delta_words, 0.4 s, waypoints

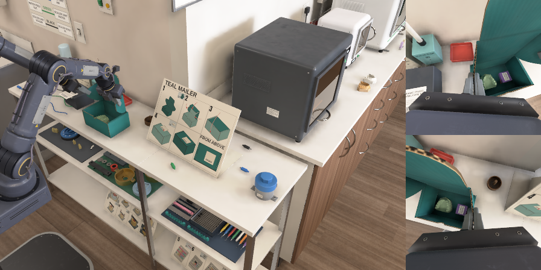R -396 912 1406, 13 93 35, 95 -1 -32, 2. L -565 918 1518, 56 74 38, 54 2 -84, 2. Base. Camera 1937, 0 62 79, 100 1 0

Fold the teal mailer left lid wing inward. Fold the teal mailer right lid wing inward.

R left 14 down 1 away 6 tipaway 1 cw 17 close 2 L right 13 down 2 near 16 ccw 18 close 2 B500500500
